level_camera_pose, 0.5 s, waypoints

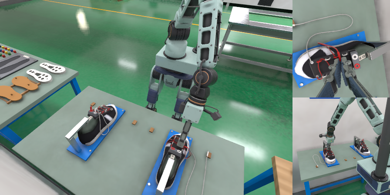R 156 553 294, -20 89 -40, -40 -45 -80, 4. Base. Camera 698, 1 71 71, 100 -2 0
R539638324480589460460455420004 B500500500

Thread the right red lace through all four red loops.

R539638324480589460459455420000
